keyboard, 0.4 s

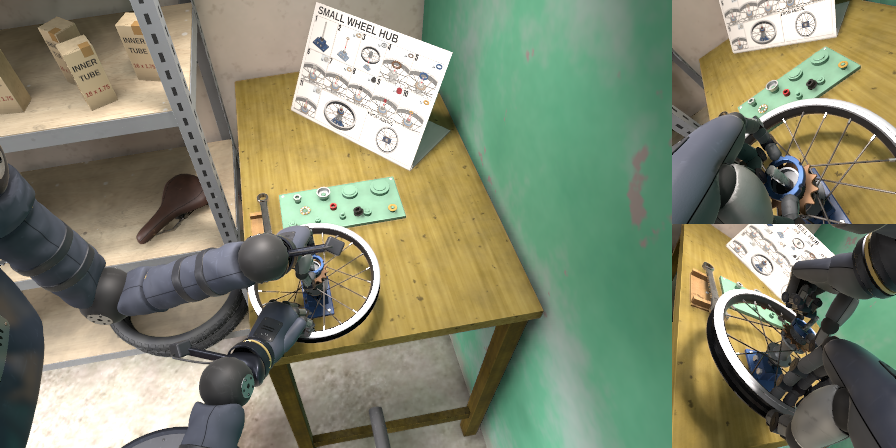R -143 820 432, 13 94 31, 36 -34 87, 9, tips 15 34 124, 21 57 126, 4 58 125, -12 60 122, -28 54 109. L -95 793 545, 19 98 2, 2 2 -100, 23, tips 17 -21 106, 17 -73 108, 6 -45 63, -10 -43 56, -22 -41 51. Base. Camera 897, -5 77 63, 100 6 0

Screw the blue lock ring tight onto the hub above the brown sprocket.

R> x9 L> d1 s2 x15
